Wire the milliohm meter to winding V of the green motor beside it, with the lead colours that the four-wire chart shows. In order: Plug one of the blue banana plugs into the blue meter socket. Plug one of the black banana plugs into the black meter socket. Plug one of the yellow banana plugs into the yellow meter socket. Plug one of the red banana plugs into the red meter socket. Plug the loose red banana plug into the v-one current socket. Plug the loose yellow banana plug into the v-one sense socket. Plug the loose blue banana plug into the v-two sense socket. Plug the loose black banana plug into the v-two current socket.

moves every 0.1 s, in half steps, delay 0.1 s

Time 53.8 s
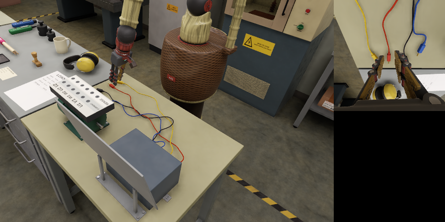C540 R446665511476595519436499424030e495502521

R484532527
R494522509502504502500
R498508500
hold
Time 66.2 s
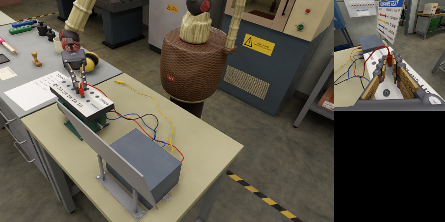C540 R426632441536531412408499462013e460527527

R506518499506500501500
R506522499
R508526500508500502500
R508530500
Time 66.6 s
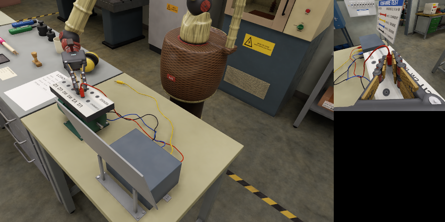C540 R426632441536531412408499462013e459528527

R508532500508500502500
R508532500508500502500
R510536500512500502500
R511542498
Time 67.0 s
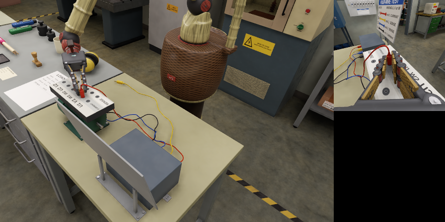C540 R426633441536531412408499461013e459529526

R500498498500500500500
hold
hold
hold
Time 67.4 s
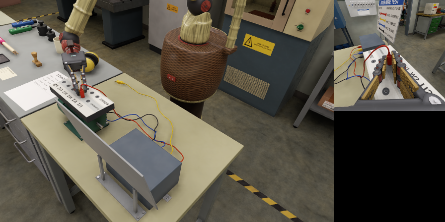C540 R426633441537531413408499461013e459529527

hold
hold
R502496498
R500494498
R500492498
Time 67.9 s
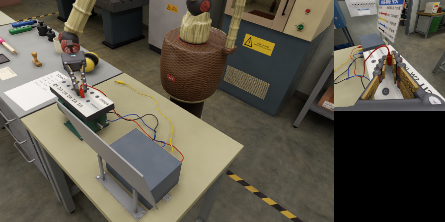C540 R426633441537531413408500461013e459529527

hold
hold
R500500498
R502504498
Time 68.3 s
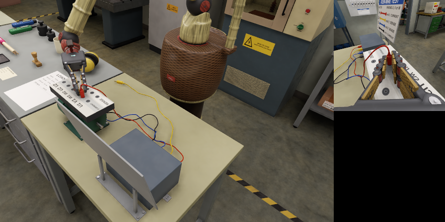C540 R426633441537532413408499461013e459528527

R502506498
R502506498500502502510
R502506498502500500506
hold
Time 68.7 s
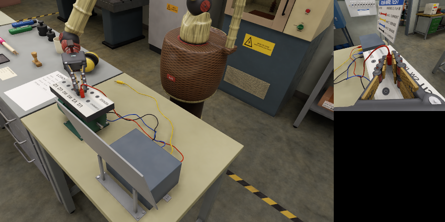C540 R426633441537531412408499461013e459529527

hold
R502502498500502502500
hold
R505498503500500500508
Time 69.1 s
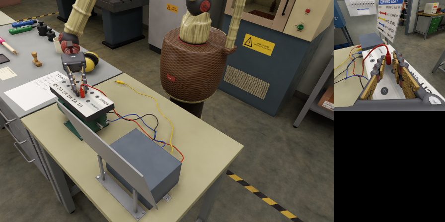C540 R425634441536531412408499461019e459529527

R498486518
R494474540500498500500
R507470567502490502500
R529476587504482503500
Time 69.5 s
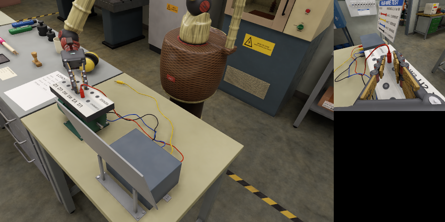C540 R424632446537531413408499460026e459528529

R556488597509478508500
R572500598513480515500
R564518586525494529500
R540536575536508544500
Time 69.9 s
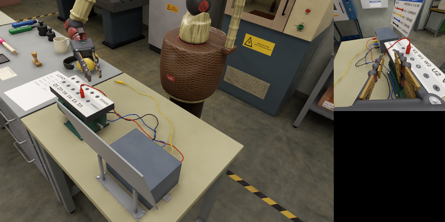C540 R435631466545540420414495449030e462519538

R513554556542512555500
R496566542543506560500
R487570534542496564500
R488568540542488564500
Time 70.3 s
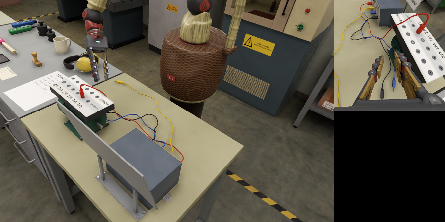C540 R437643476517573434416476451030e475504541

R507562565541478559500
R525554591542472553500
R534550607546468546500
R537548611549466538500
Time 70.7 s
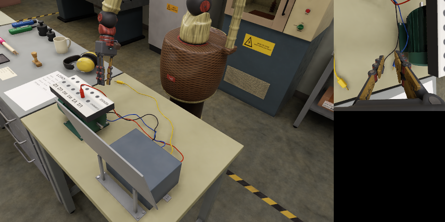C540 R438654488495589454435463434030e485500539

R537546609553466533500
R537542609555468529500
R538530604554472527500
R540518596548478524500
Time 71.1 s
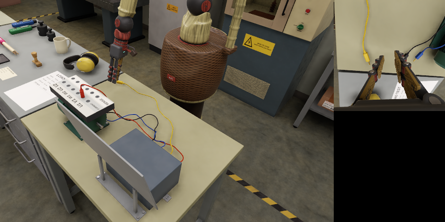C540 R446665513478597489464481409030e493500538

R533520572535486517500
R523530547522492511500
R510528522511496506500
R504518509
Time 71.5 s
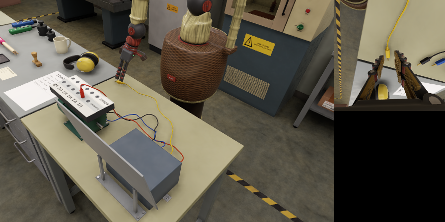C540 R451669525468595506473497404030e496503534

R502506502
hold
R502498502
hold
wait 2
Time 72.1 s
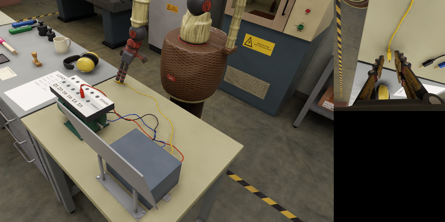C540 R451672526467594507474499403030e495506533

R500498502
hold
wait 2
R500506502500502500500
R499514504
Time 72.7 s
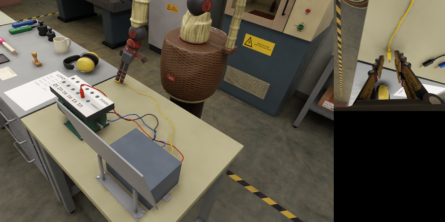C540 R451672526467594507474498404030e495506533

R500522502500502500500
R500522502500502500500
R502516502
R502510502500500500470
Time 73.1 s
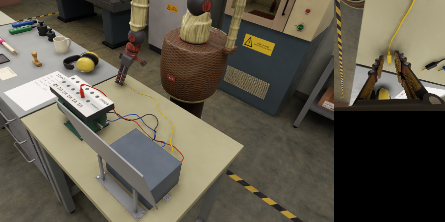C540 R451677526468594508472499404030e493510532

R502504500
R502506502
hold
hold
